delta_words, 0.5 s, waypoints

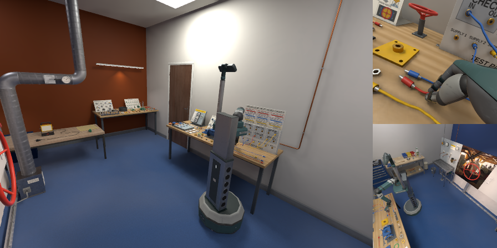R 730 907 2077, -26 93 28, 77 2 64, 0, tips 16 37 125, 17 52 126, 6 44 66. Base. Camera 1711, 2 28 96, 100 -5 0

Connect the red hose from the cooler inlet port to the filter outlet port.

R right 0 ccw 1 open 14t499489499i498516500m500499508 B500500500
